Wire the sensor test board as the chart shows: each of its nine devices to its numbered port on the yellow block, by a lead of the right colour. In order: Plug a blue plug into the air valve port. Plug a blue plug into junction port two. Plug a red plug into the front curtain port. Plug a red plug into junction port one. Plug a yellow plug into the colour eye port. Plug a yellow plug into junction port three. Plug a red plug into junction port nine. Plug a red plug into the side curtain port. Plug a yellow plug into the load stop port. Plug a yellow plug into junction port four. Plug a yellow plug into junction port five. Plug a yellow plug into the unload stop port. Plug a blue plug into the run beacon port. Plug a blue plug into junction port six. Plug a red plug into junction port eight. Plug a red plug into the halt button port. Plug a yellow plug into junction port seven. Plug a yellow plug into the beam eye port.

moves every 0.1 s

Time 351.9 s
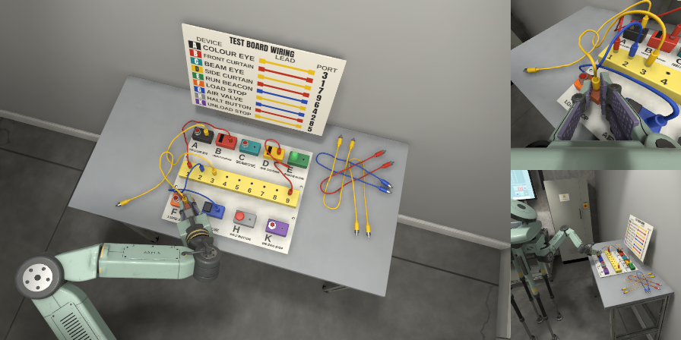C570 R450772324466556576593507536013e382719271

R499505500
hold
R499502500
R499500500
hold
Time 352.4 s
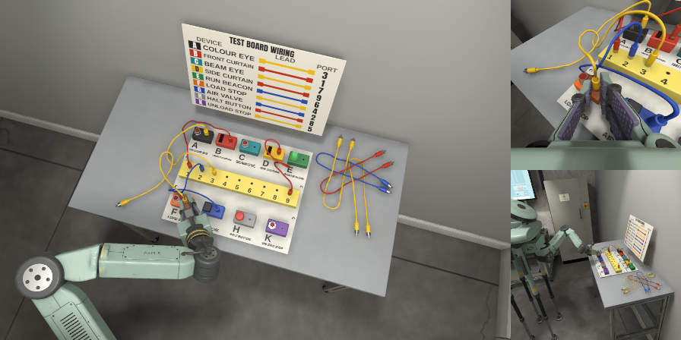C570 R450772324466556576593507536013e382719271

hold
hold
hold
hold
hold
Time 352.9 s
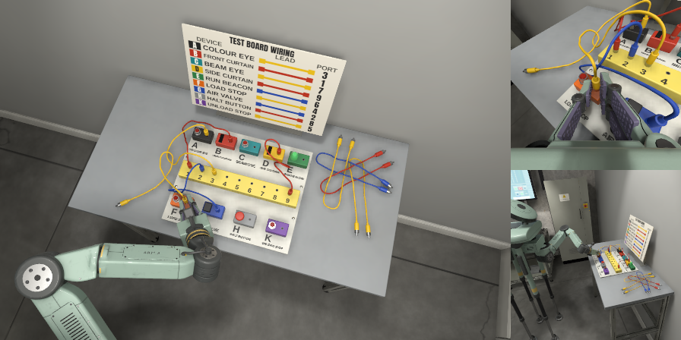C570 R450772324466556576593507536013e382719271

hold
hold
hold
hold
hold
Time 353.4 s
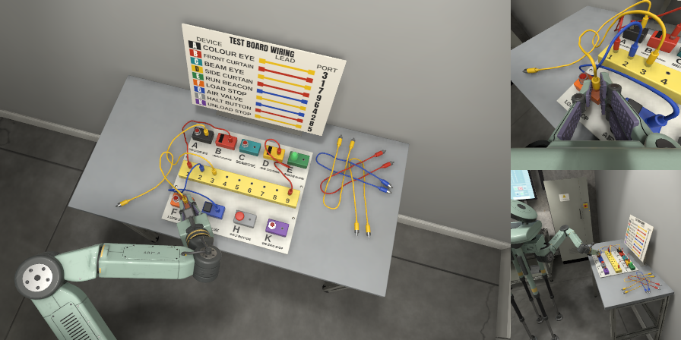C570 R450772324466556576593507536013e382719271

hold
hold
hold
hold
R499500500500500501510
R499500500500500501506
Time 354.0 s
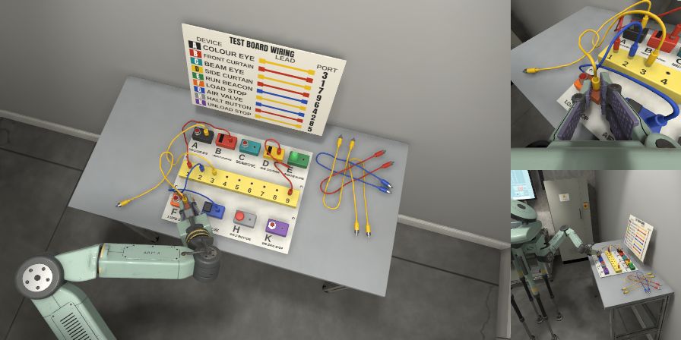C570 R450772324466556576593508536014e382719271

hold
hold
R501500500
R503496495
R506490487
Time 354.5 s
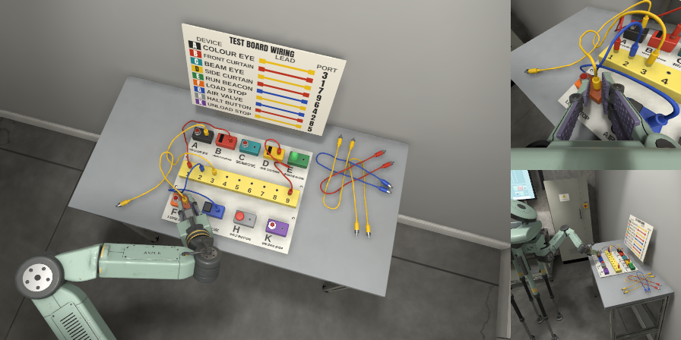C570 R450771323466556576593508536019e383719271

R506480482499501501500
R503469482498502503505
R491462491494507511500
R477459504489513519500
R466468514484516523500e473490469
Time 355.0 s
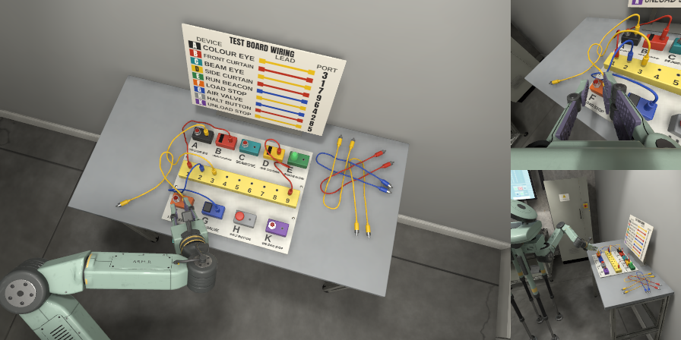C570 R447754318465557574594526524024e379709263

R460482519480518525500e473505476
R459495520476517524500e480506482
R462501517474516522500e489505490
R465504515471515519500e495504497
R467507514468514516500e502500502
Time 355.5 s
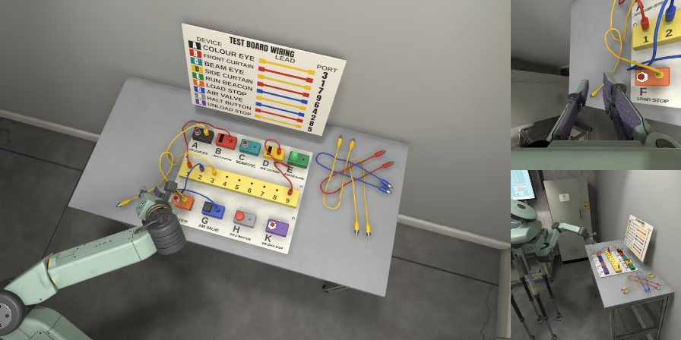C570 R426751328459573556574562474024e370711254

R470510513466514513500e508498508
R472511512465513510500e511500514
R472513510464512506500e514504519
R473516509464510503500e517509523
R476520507464509500500e521508524
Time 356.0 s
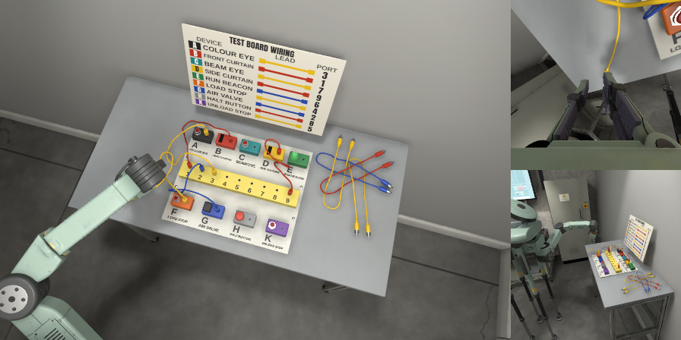C570 R410757334455589510553535423024e376713263

R477523505463509498500e526505525
R480525503466507496500e529502524
R484527500470505495500e531500522
R489524498478503495500e526500517
R492519498485502496500e520501513
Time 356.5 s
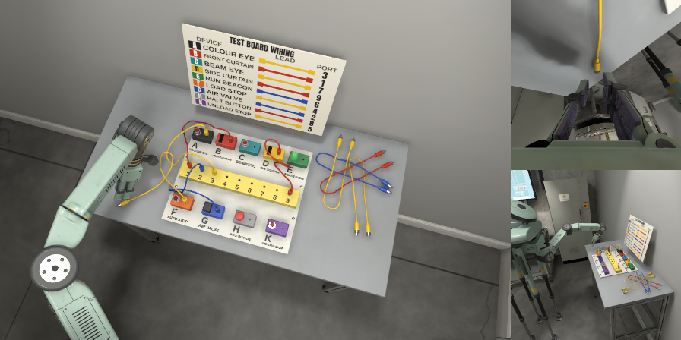C570 R401771335461583461544480412024e392715275

R495512499492501497500e511501507
hold
R500500500500500500500
hold
hold
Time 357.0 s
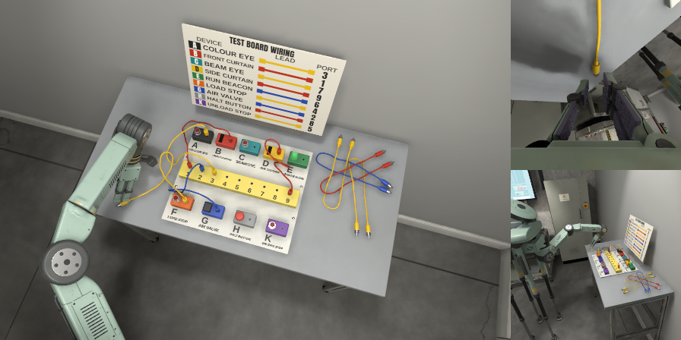C570 R399774335462581455543472414024e395715277

R500505499
R501511497501500499500
R502514496
R503515495501501499500
R502513496
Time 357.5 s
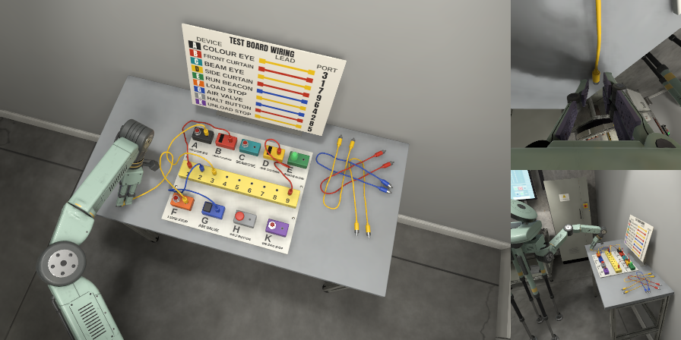C570 R400780333463582456542473413024e392716276

R501511498500500499500
R501508499
hold
hold
R500502500500500500496
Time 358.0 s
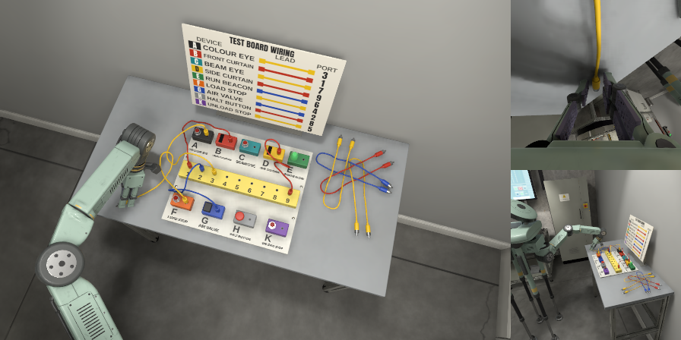C570 R401783332463582457542473413024e391717276

hold
hold
R501501499499500499488
hold
hold
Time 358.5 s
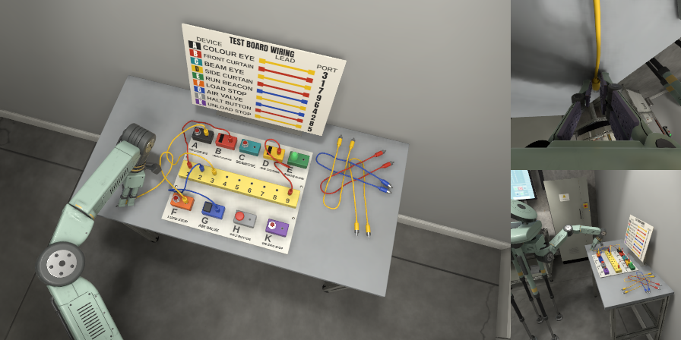C570 R401783332464582456542472413014e391718276

hold
hold
R499500500500500500495
hold
R500500500
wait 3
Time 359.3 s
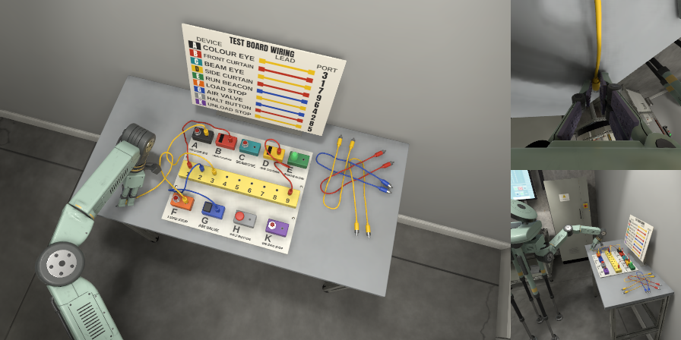C570 R401783332464582456542472413013e391718276

R500490502
R501479504501499501500
R507468505507495505500
R515462506513491509500
R523457506519487513500
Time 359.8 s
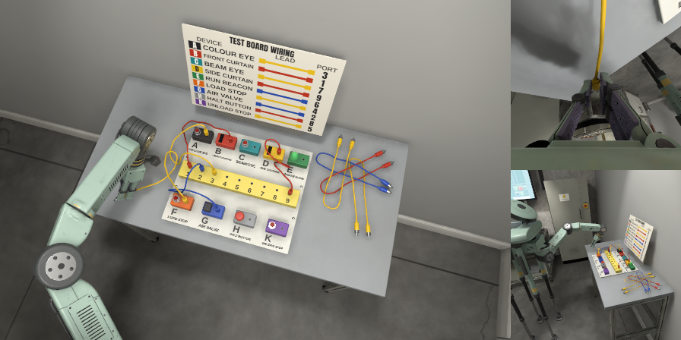C570 R404770335461584462550485415013e394710274

R528456505524483515500
R533460505528480514500e510477490
R536468505530480512500e504492497
R538478507531479510500e505497501
R541486507532479508500e510498504
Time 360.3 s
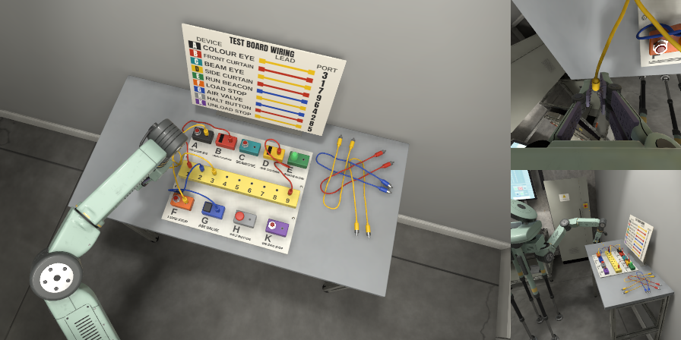C570 R422751337448585491574539445013e400700270

R543494506533479506500e512499505
R542498506534480504500e514499506
R542499507535480502500e516500507
R543500507536481499500e519500507
R543500506535482497500e522500507
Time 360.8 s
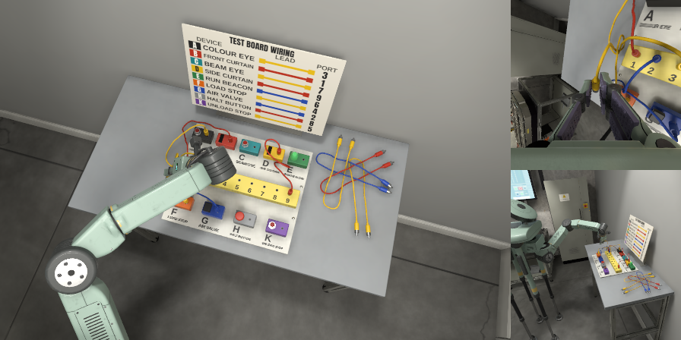C570 R446749341441577524580559510013e409699274

R544499506535483495500e524503509
R547500507535485492500e525513515
R550502507535487491500e529516516
R549510507533488490500
R545520506529490489500
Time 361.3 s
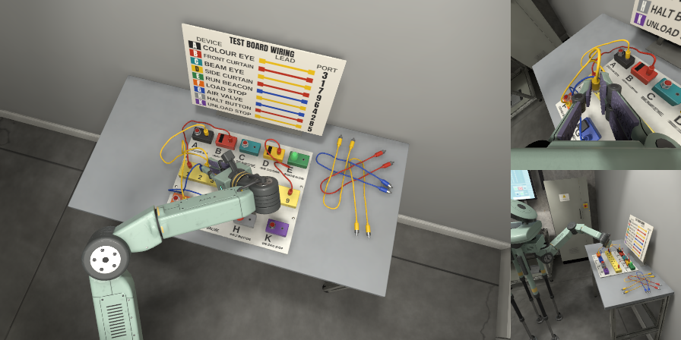C570 R472750344440560552576522562013e425705281

R530528504521494492500
R514531502512497495500
R505528501506499497500e505509505
R501521500e503504502
R500512499
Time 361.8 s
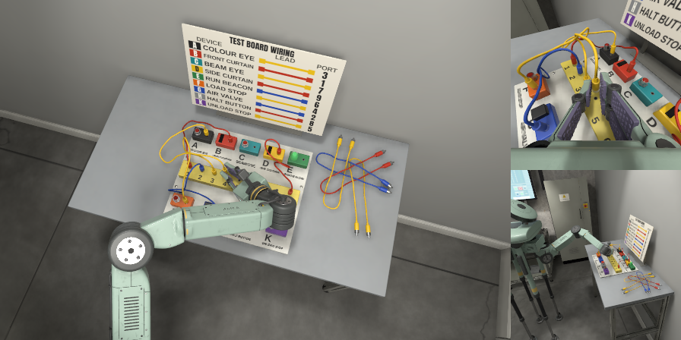C570 R481765345441553562572500569013e432712285

hold
hold
hold
R500504500501500500500
R501508499
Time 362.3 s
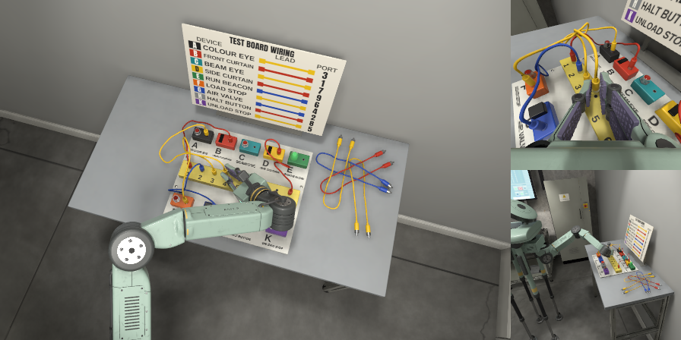C570 R481766345441553562572500569013e432713285

R501509499501500500500
R501507500
R500506500
R500506500
hold
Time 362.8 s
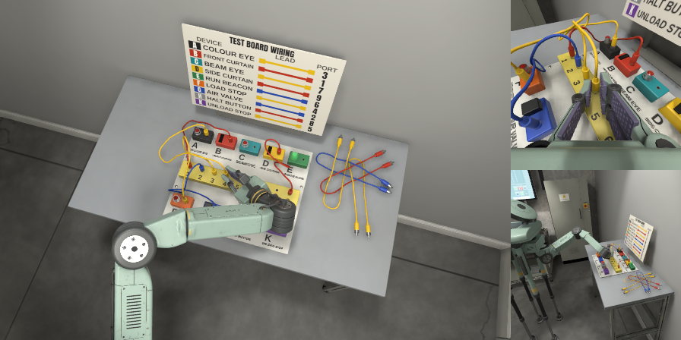C570 R481770345441552562572499569013e433715286

hold
R500503500
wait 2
R500506500500500501500
R500509499500500502500
R500511499
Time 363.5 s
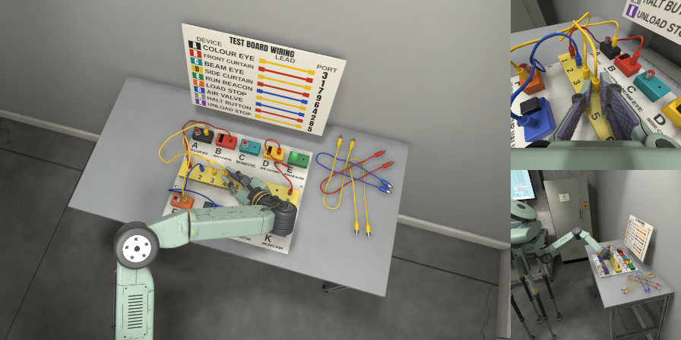C570 R481771345440549563572499569013e434715286

R500513500
R500512501
hold
R500504500
R500501500
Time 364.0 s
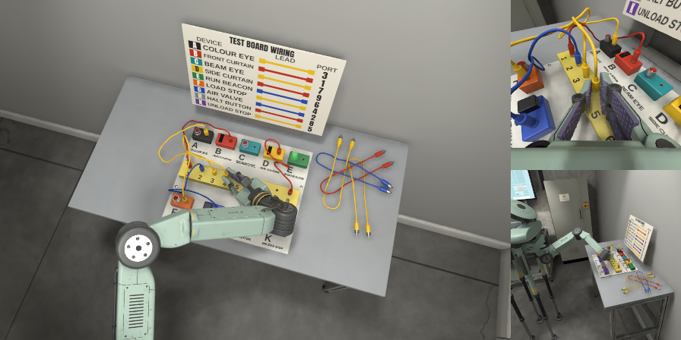C570 R482772345440550563572500569013e434716287

R500499500
R500498500
R500497500
hold
hold
R500501500
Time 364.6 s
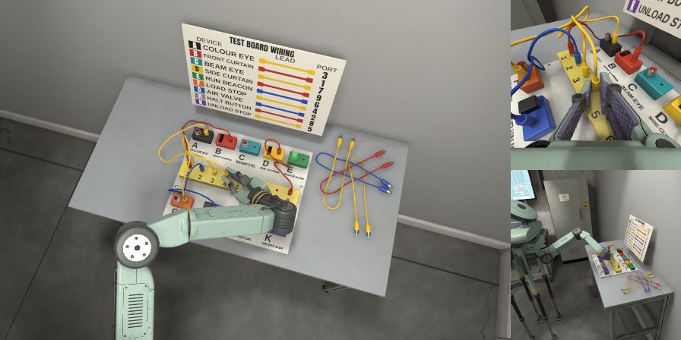C570 R482772345441551562572500569013e433716286

R500504500
hold
hold
R500502500
R500500500
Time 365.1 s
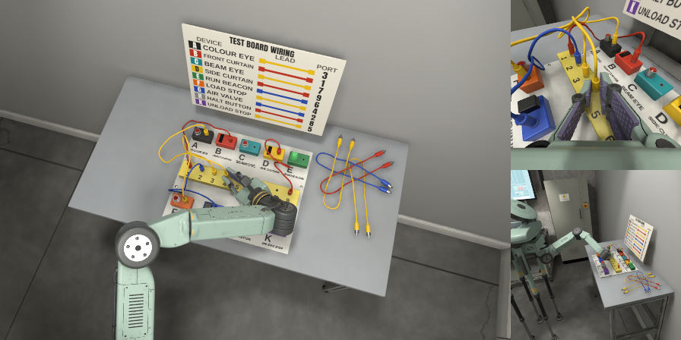C570 R482772345440550563572500569013e434716287

R500499500
hold
hold
R500499500501500500510
R500499500501500500506
hold
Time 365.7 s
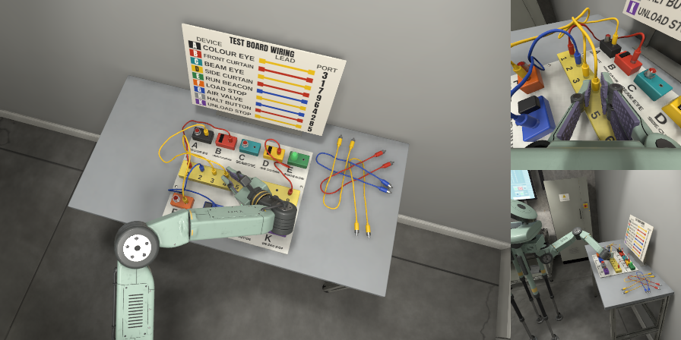C570 R482772345440550563572499569019e434716286

hold
R503498496
R509493490
R515482485
R517470482
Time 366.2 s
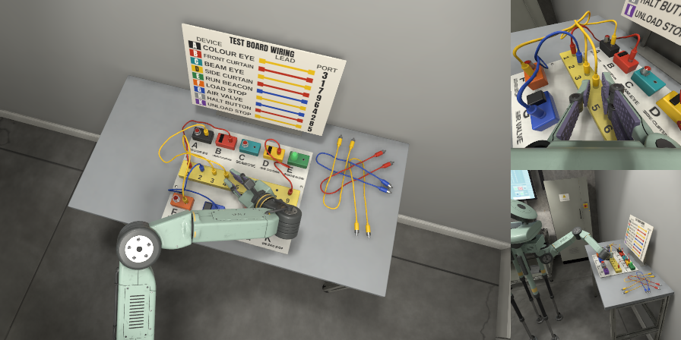C570 R485768341441550563572499569019e436714286

R516463484
R511462489
R506467494
R504475497
R502484498
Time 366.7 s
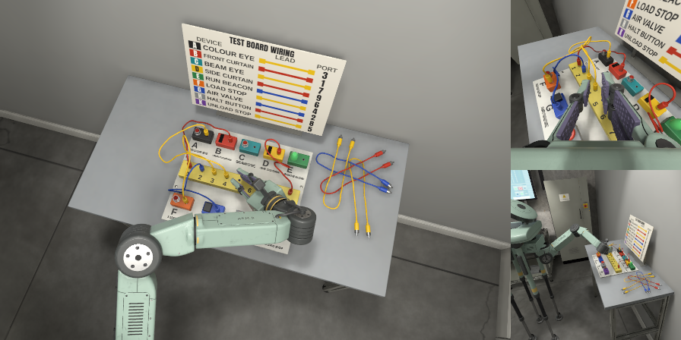C570 R491749335441550563572499569019e439705281

hold
R500499500
hold
hold
hold
B501499500
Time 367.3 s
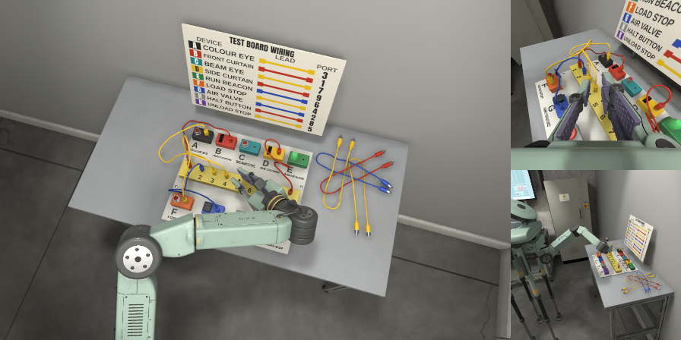C570 R491748335440550563572500569019e439705281

B504495500
B510487500
B516478500
B522470500
B525466500
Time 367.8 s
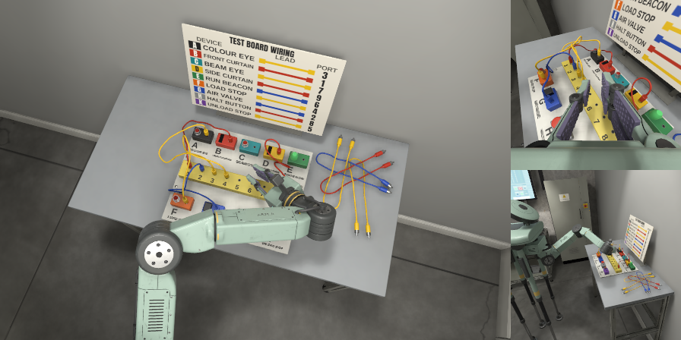C570 R504748338441550563572499569019e450705283

B525466500
B524468500
B520473500
B514481500
B508490500
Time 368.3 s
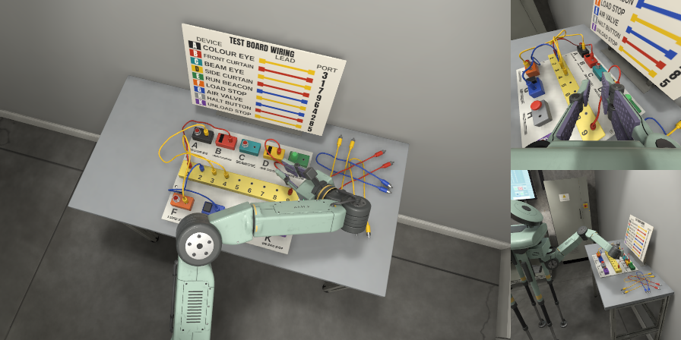C570 R522748341440550563572500569019e470705287

hold
hold
hold
hold
hold
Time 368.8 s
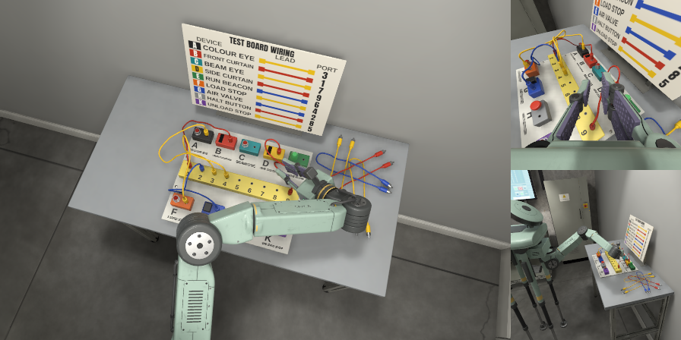C570 R522748341440550563572500569019e470705287

hold
R508500505495504505505
R517501510489509512500
R523502513483514517500
R524501514479518521500
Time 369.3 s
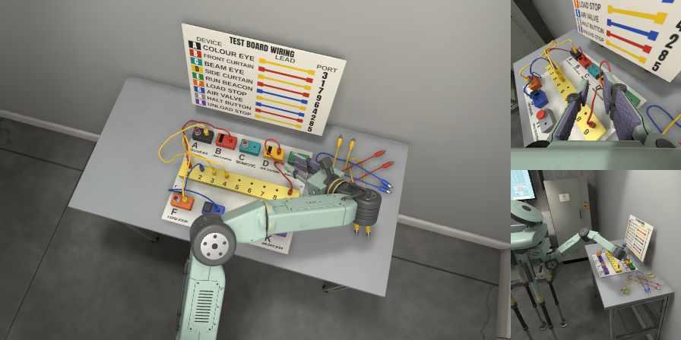C570 R530748346440551562579527554024e477706287

R523500514478520523500
R522501513477521523500
R521501512476522523500
R519501511477522523500
R518501511478523522500
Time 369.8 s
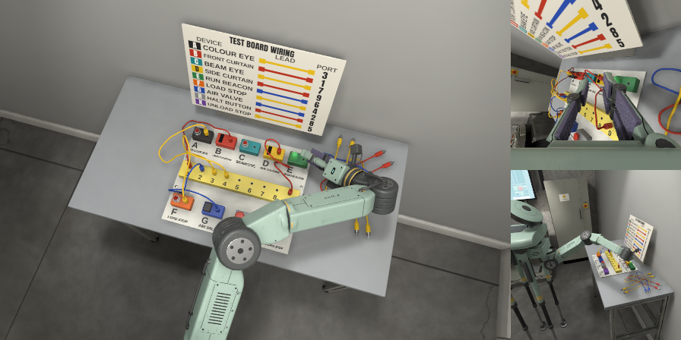C570 R541749353442552563567574500024e490708285

R518502511477523522500
R518503510477523522500
R517503509478524522500
R517503509478525522500
R516504510478526522500
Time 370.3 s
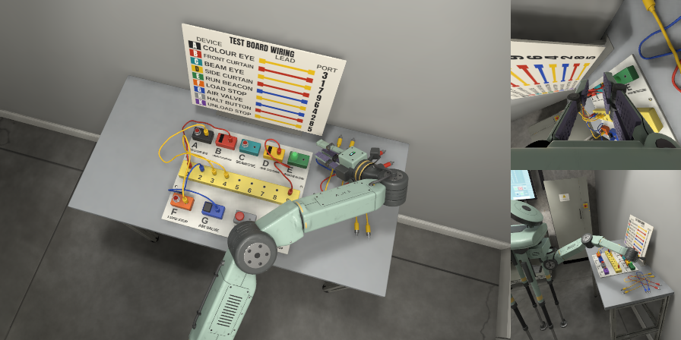C570 R551750358448556564520581445024e499711283

R516505510479526521500
R516505510479527521500
R516505509481527520500
R516506509481528521500
R515507509482528520500
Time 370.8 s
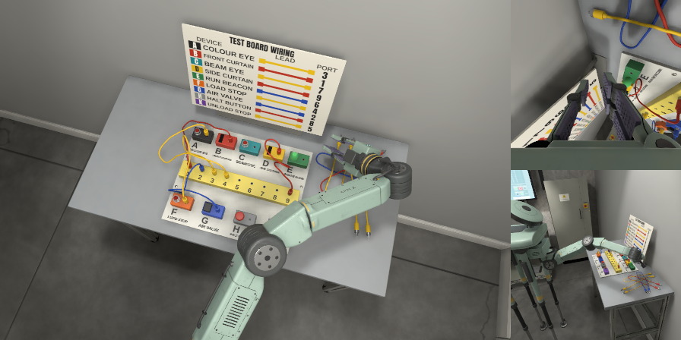C570 R559754363458562566457550425024e504714282

R516508509482529520500
R515508509484529519500
R515510510484531519500
R515512510485531518500
R514514510486532518500
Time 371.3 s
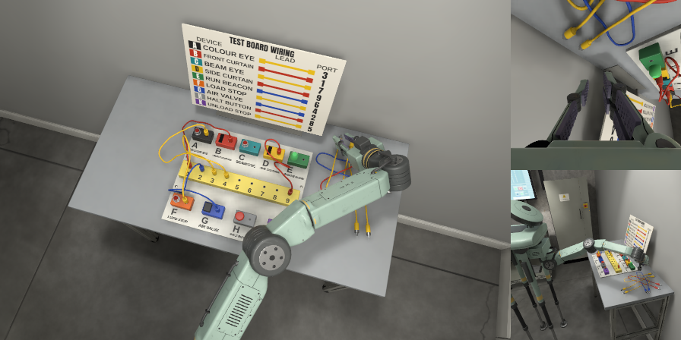C570 R568760368472570566410505457024e507718283

R513516510488533518500
R511519511490533517500
R509523511491533516500
R507523511492531514500
R505521509494525511500
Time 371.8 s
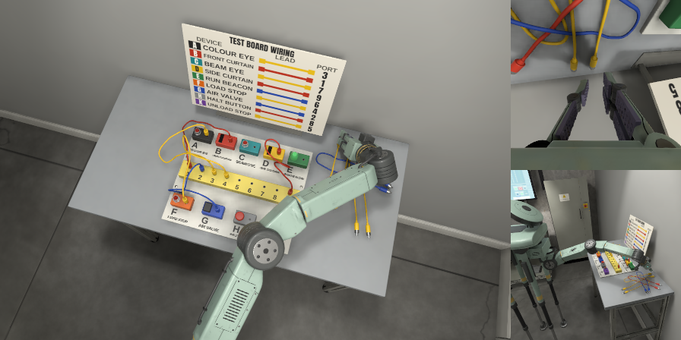C570 R573771374489576565405473516024e503723286

R503518506496518507500
R501510503498510503500
hold
hold
R501500500
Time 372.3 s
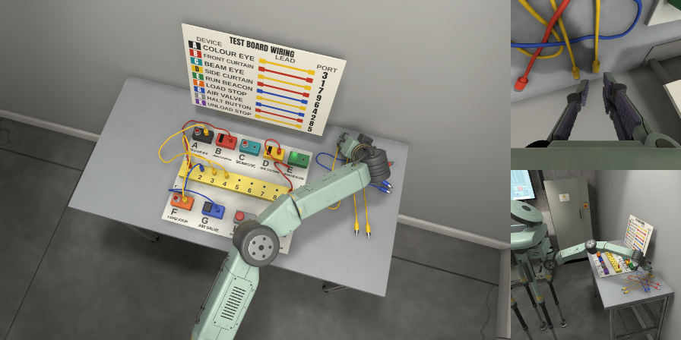C570 R574774375494577564409469528024e501724288

hold
R500502500
R497506501499500501500
R495512502498499501500
R495515502498499501500
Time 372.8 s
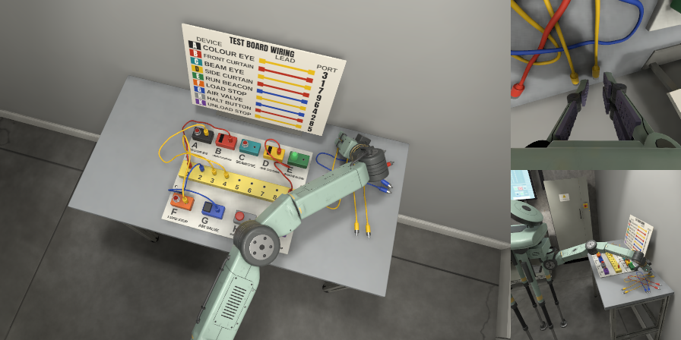C570 R572778376493578562409469528024e501726288

R495515501498500501500
R496513501
R497510500
R498505500
R499503500
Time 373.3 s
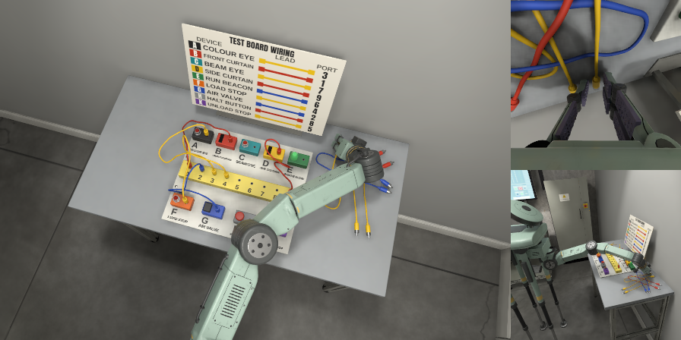C570 R571783376493578562409469529024e500728289

hold
R499503500500500500496
hold
R499503500499499501500
R499502501499499501488
hold
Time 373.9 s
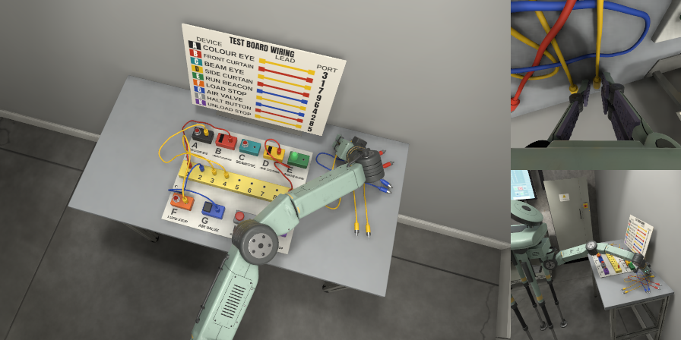C570 R571783376493579561409469528017e500728289

hold
hold
hold
R499501500500500500494
hold
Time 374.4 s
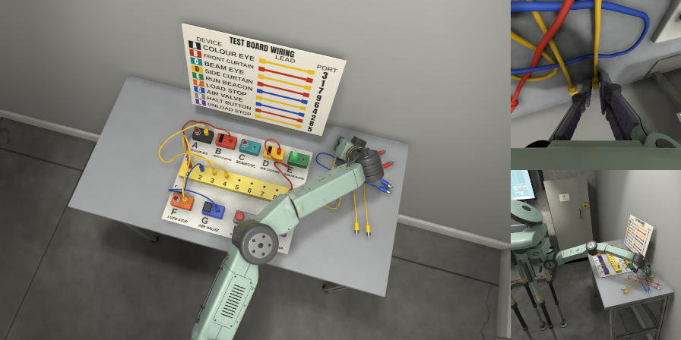C570 R571783376492579561409469528013e500728289

hold
hold
hold
hold
hold
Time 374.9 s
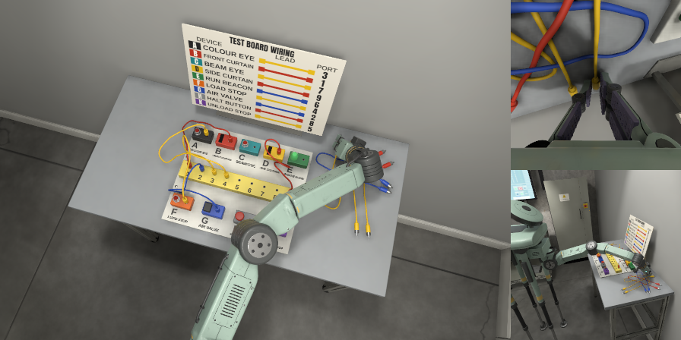C570 R571783376492579561409469528013e500728289

hold
hold
hold
hold
hold
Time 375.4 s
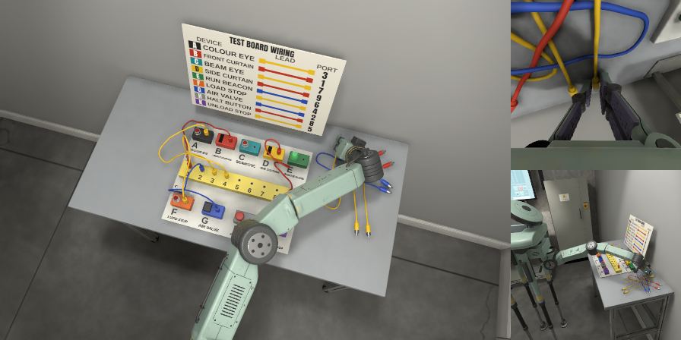C570 R571783376492579561409469528013e500728289

hold
hold
hold
hold
hold
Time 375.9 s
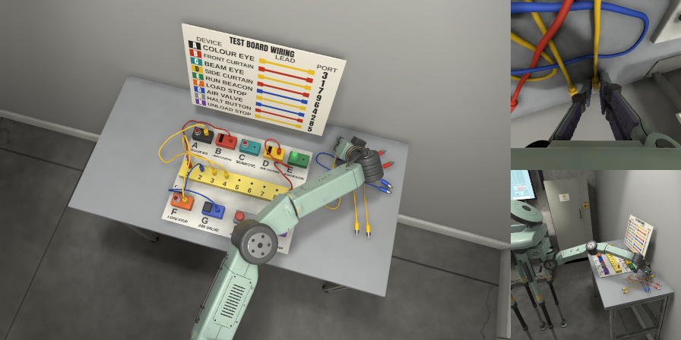C570 R571783376492579561409469528013e500728289

hold
R503491499
R505480498500499498500
R504470497500492489500
R502467495499485479500
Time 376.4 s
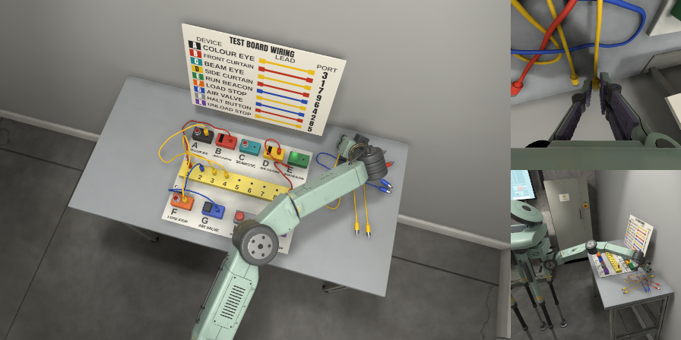C570 R572777376494579561407472526013e500725289

R500469495498481472500
R499471494497478469500
R499472494494476468500
R499474494493477468500
R498476494491477468500
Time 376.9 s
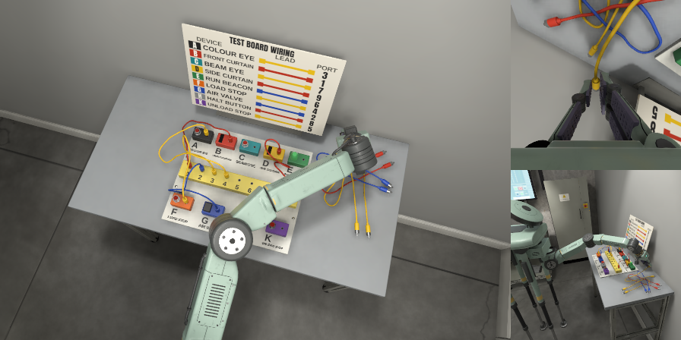C570 R572760372517581557407532482013e485716291

R498477494489477469500e473502506
R498478495487477470500e476506506
R498479495486477470500e477503505
R498478494484477471500
R497478493482478472500
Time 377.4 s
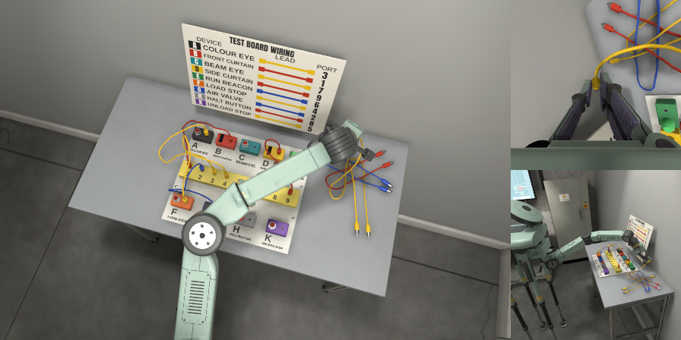C570 R571747369539578549455562436013e471717293

R497478493480478472500
R497477492479479472500
R497476490477479473500
R495475489476479475500
R494473486475481476500
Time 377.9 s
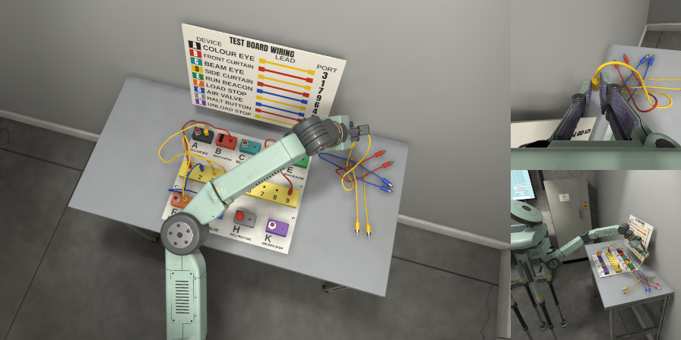C570 R568734364560571538516536408013e460718293

R493469484475483477500
R491464481481488483500
R489459478490493488500
R489460478497497492500
R491462481500500494500e486493494
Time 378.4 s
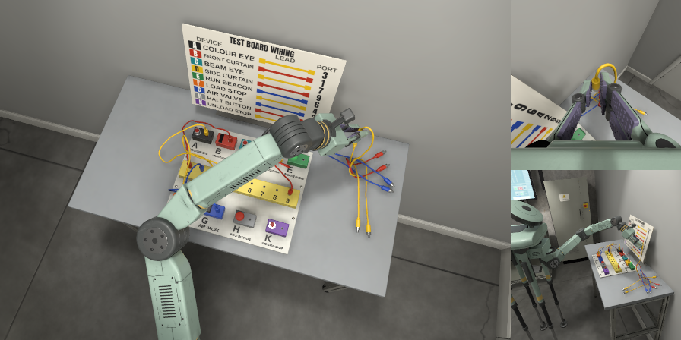C570 R563713353573561532540501408013e448713290

R494467487501501495500e494500499
R495472491502500496500e497499499
R497475494502500497500
R498475495501500497500
R499476496501500497500
